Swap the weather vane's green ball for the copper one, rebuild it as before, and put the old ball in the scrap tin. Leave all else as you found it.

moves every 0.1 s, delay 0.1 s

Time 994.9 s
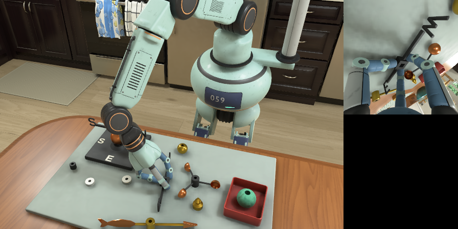C536 R497671402548587492586451487025t500482633i519510651m481510651e506551449

R500501500
R500496500
R500489499i491496497
R500475500i492499498
R500462500i492500498m509499498
R498453501
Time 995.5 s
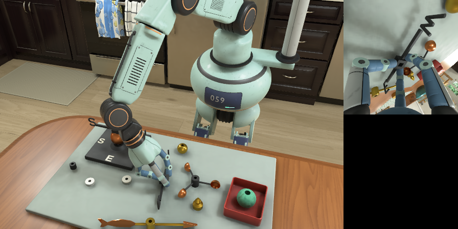C536 R497665402548587492586451487023t500482633i519508651m481509651e507547451

R496450504
R491449509500501500500
R485451515500502500500
R479456521500503499500
R475462525501503499500
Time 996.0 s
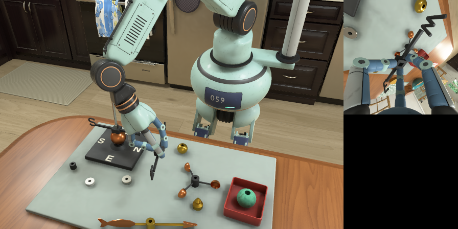C536 R493639406547588491587452485024t500482633i519509651m481509652e511530460

R472463528501503499500
R472464529500503500500
R472465529500504500500
R472465529500504500500
R472465529500504500500
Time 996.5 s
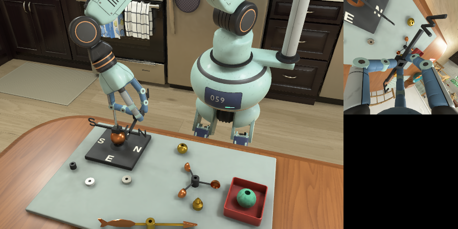C536 R478618421547588488585452479024t500482633i519509651m481509652e510520472

R472466528501503500500
R471474529501503499500
R472482529500503499500
R477492524500502500500
R484499516500502500500
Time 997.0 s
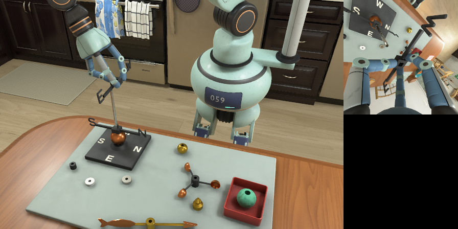C536 R463602437546587485583451473024t500482633i519509651m481509652e507517482

R491503508
R497504502
R500502500
hold
hold
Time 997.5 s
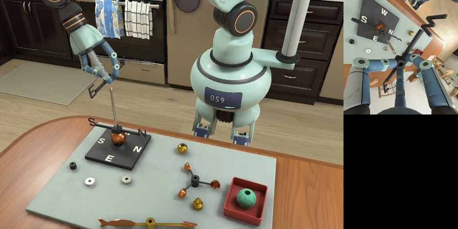C536 R458603442546587484582451472024t500482633i519509651m481509652e504518484

hold
R500502500
R500505500
R500507500
R500507500
R500508500
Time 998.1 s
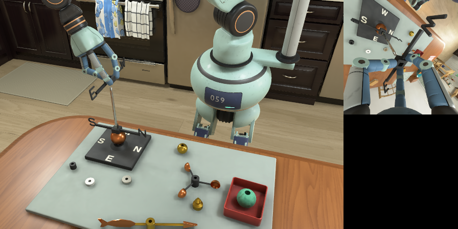C536 R458605442546587484583451472024t500482633i519509651m481509652e504519484

R501508500
R501507500501501500500
R500506501
R500505500
R500504500
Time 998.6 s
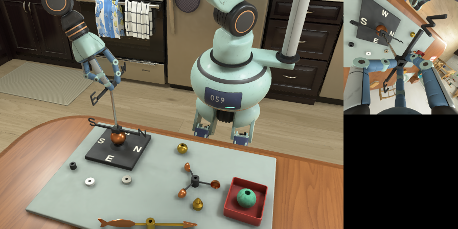C536 R458609442546587484582451471024t500482633i519509651m481509652e503520483

R500503500
R500502500
hold
hold
hold
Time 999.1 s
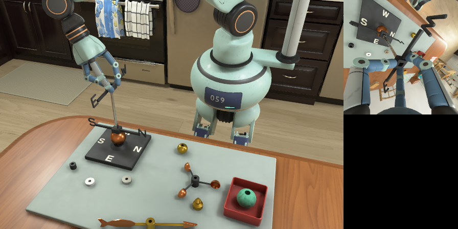C536 R458611442546587484582451471024t500482633i519509651m481509652e502520483

R500505500
R500512500
R500521500
R500528500
R500531500
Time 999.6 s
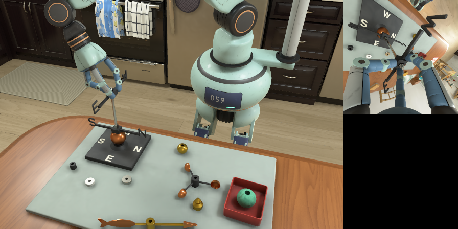C536 R458618442546587484582451471024t500482633i519509651m481509652e501522482

R500531501
R500531501
R500532500
R500532500
R500531500
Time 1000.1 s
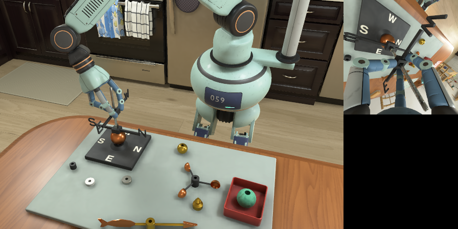C536 R458635442546587484582451471024t500482633i519509651m481509652e495530479

R500528500
R500522500
R500514500
R500507500
R500503500
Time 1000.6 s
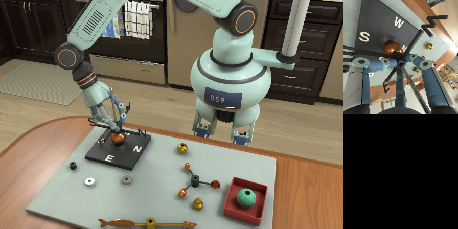C536 R458647442546587484582451471024t500482633i519509651m481509651e491537477

hold
hold
Ri506504499m494504499
hold
hold
Ri508505500m492505500
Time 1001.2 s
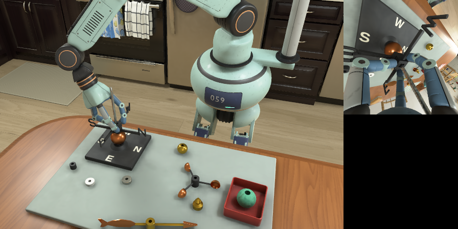C536 R458648442546587484582451471030t500482633i523511650m477512651e491537477

Ri506504501m494504501
Ri504502501m496502501
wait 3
R499499501
R497497501
R498493501
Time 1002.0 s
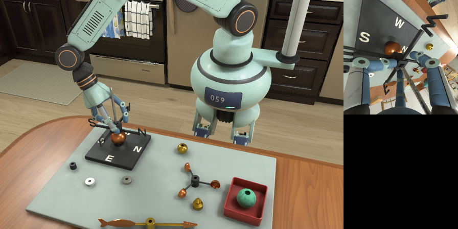C536 R458648442546587484582451471040t500483633i529515651m471515651e491537477

R499486500
R500476500i501501499m500501499
R500469500i503503498m497503498
R500474500i504504498m495504498
R500483500i503503498m496503498
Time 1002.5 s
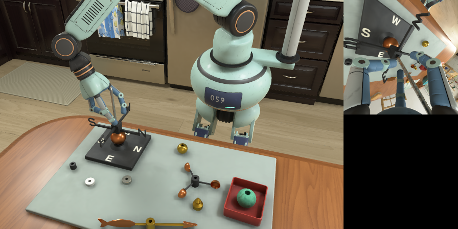C536 R458638442546587484582452471040t500482633i530516650m471516651e494532479

R500491500i501501498m499501498
Ri499500498m501500498
Rm502499498
Rm501500499
hold
Rt500492507i506503502m494504502
Rt500472515i519511503m481511503
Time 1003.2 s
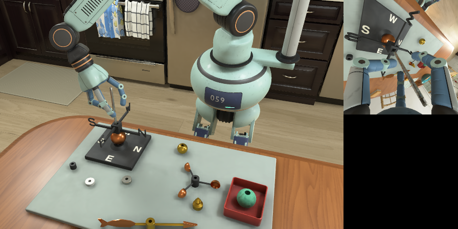C536 R458633442546587484582451471043t500482633i531518647m469518647e495529480

Rt500449515i528516502m472516502
Rt500450507i533519498m467519498
Rt500466499i524514496
Rt500483497
hold
